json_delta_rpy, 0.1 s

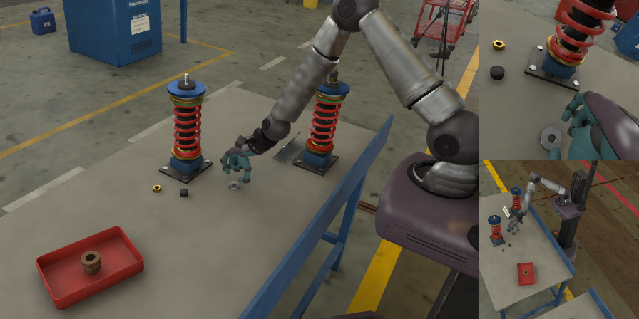R 583 -6 765, -4 17 -98, 96 -26 -8, 26, tips 16 18 106, 16 75 107, 7 43 74, -10 40 66, -22 39 59. Base. Camera 65 869 1502, 42 -72 -55, -84 -54 7

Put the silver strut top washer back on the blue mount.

{"arm": {"position": {"x": 0.2, "y": 0.0, "z": -5.5}, "grip": 0.28}}
